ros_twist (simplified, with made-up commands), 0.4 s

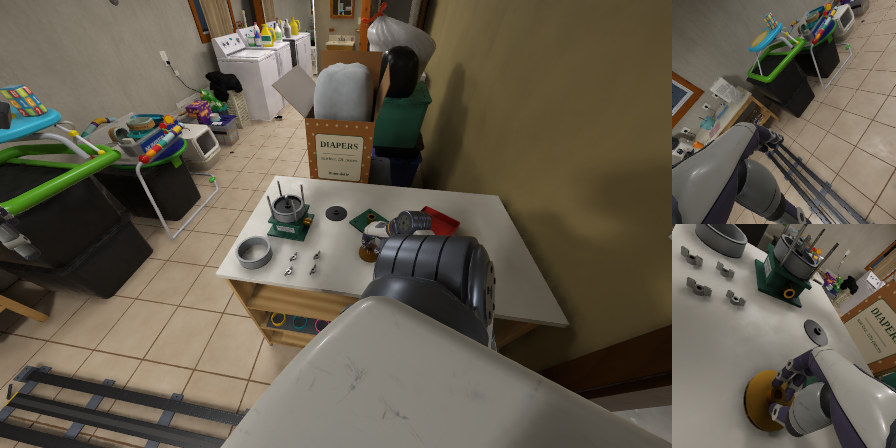R 243 -559 28, 1 0 -100, 97 -24 1, 12, tips 16 31 124, 26 63 127, 5 54 123, -11 43 56, -22 42 51. L 625 -4 405, 0 0 -100, -100 0 0, 96, tips 15 12 123, 21 -106 124, 4 -106 125, -13 -107 122, -28 -104 102. Base. Head -58 46. Camera 92 -68 661, 37 -60 -72, -85 -52 0

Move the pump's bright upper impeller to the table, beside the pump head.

right_twist: {linear: {x: 0.001, y: 0.000, z: 0.006}, angular: {x: 0.00, y: 0.00, z: 0.00}}
right_gripper: {position: 0.064}
right_thumb: {thumb_x: 0.001, thumb_y: -0.068, thumb_z: 0.000}
right_index: {index_x: -0.004, index_y: 0.075, index_z: -0.009}
right_middle: {middle_x: 0.002, middle_y: 0.082, middle_z: 0.004}
right_ring: {ring_x: 0.001, ring_y: -0.003, ring_z: 0.010}
right_little: {little_x: -0.002, little_y: 0.000, little_z: 0.006}
left_twist: {linear: {x: 0.000, y: 0.000, z: 0.000}, angular: {x: 0.00, y: 0.00, z: 0.00}}
left_gripper: {position: 0.096}
left_thumb: {thumb_x: 0.000, thumb_y: 0.000, thumb_z: 0.000}
left_index: {index_x: 0.000, index_y: 0.000, index_z: 0.000}
left_middle: {middle_x: 0.000, middle_y: 0.000, middle_z: 0.000}
left_ring: {ring_x: 0.000, ring_y: 0.000, ring_z: 0.000}
left_little: {little_x: 0.000, little_y: 0.000, little_z: 0.000}
cmd_vel: {linear: {x: 0.000, y: 0.000}, angular: {z: 0.000}}
head: {pan: 0.00, tilt: 0.00}
